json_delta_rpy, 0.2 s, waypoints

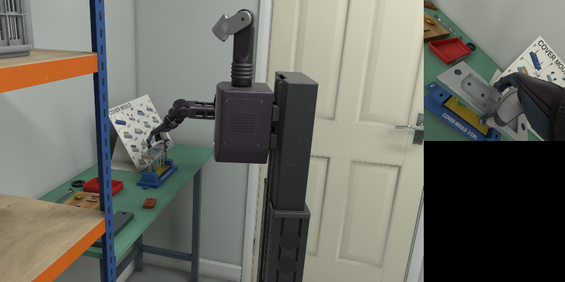R 357 -407 129, -1 0 -100, 97 -26 0, 52, tips 13 6 105, 20 71 106, 5 71 105, -9 35 47, -18 35 42. Base. Camera 123 1184 663, 1 -96 -30, -100 -2 4

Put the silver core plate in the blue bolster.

{"arm": {"position": {"x": -0.1, "y": -0.3, "z": -0.4}, "rotation": {"roll": 0.2, "pitch": -0.3, "yaw": 0.3}, "grip": 0.46, "thumb": {"thumb_x": 1.9, "thumb_y": 32.7, "thumb_z": -6.3}, "index": {"index_x": -1.2, "index_y": -17.6, "index_z": -2.1}, "middle": {"middle_x": 0.0, "middle_y": -15.8, "middle_z": -3.8}, "ring": {"ring_x": -0.1, "ring_y": 0.2, "ring_z": -0.2}, "little": {"little_x": 0.6, "little_y": -0.8, "little_z": 0.6}}, "base": {"forward": 0.2, "left": -0.1, "turn_left": 0.0}}
